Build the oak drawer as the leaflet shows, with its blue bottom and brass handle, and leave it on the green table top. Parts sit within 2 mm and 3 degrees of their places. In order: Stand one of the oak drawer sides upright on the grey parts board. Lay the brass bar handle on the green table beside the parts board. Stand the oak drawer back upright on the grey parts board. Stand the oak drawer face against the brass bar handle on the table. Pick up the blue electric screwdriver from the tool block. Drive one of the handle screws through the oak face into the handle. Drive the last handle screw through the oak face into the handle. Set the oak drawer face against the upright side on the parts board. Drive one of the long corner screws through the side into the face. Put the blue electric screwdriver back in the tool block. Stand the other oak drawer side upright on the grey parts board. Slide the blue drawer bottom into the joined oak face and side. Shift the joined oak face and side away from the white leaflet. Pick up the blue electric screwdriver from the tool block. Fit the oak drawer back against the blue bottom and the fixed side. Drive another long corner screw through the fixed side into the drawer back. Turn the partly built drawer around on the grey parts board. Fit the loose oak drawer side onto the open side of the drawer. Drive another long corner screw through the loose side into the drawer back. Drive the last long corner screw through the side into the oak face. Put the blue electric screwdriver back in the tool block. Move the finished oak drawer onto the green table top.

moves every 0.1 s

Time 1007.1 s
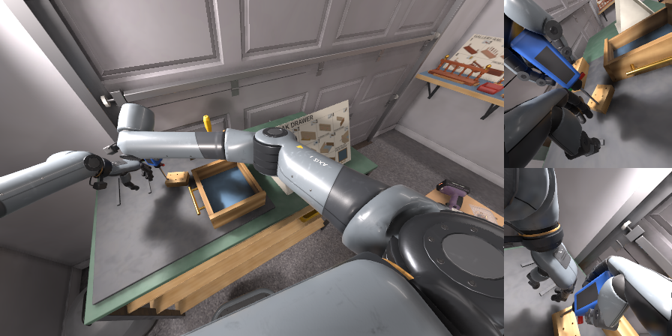C549 R402609362499600503426497567034t500521621i525566624m506577624r486568621e509566323 L388635351500600501450500413038t517480624i526426625m506426625r485426621e374554249

R500501500
R501501500
hold
R501501501
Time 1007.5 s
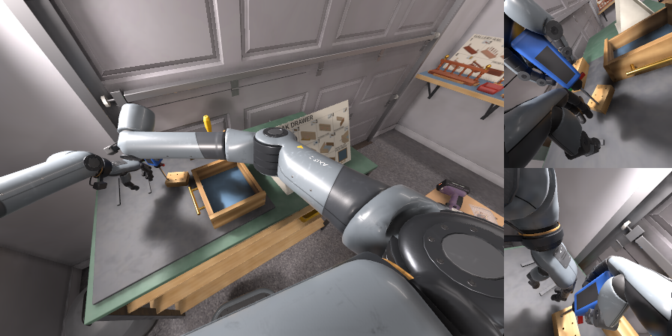C549 R402609362498600503426497567034t500521621i525566624m506577624r486568621e509566323 L388635351500600501450500413038t517480624i526426625m506426625r485426621e374554249

hold
hold
R500502500
R500503500
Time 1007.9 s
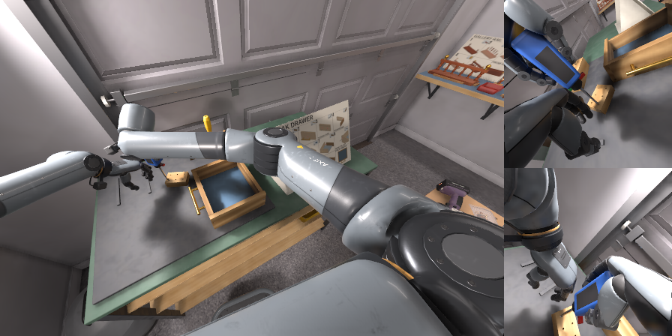C549 R402609362498600503426497567034t500521621i525566624m506577624r486568621e509566323 L388635351500600501450500413038t517480624i526426625m506426625r485426621e374554249

hold
hold
R501504501
hold
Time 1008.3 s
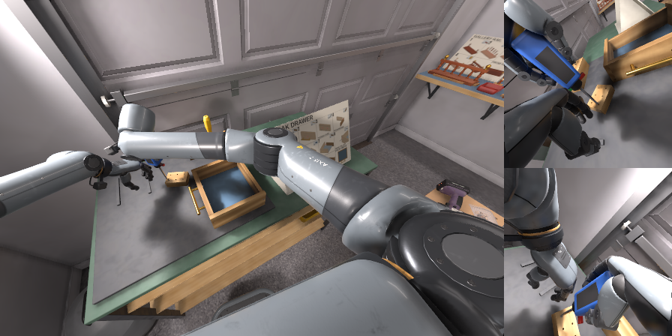C549 R402609362498600503426497567034t499521621i525566624m506577624r486568621e509566323 L388635351500600501450500413038t517480624i526426625m506426625r485426621e374554249

hold
hold
R500502500
R500501500
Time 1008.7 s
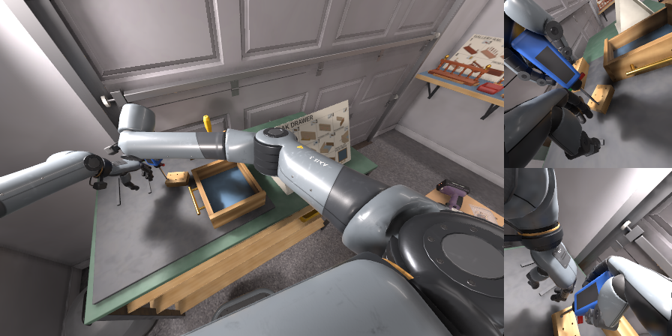C549 R402609362498600503426497567034t499521621i525566624m506577624r486568621e509566323 L388635351500600501450500413038t517480624i526426625m506426625r485426621e374554249

hold
hold
hold
hold
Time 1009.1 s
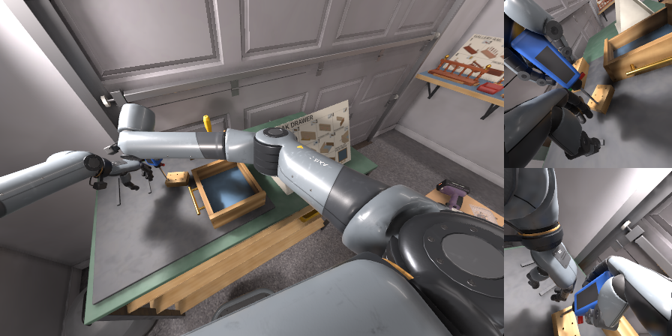C549 R402609362498600503426497567034t499521621i525566624m506577624r486568621e509566323 L388635351500600501450500413038t517480624i526426625m506426625r485426621e374554249

hold
hold
hold
hold
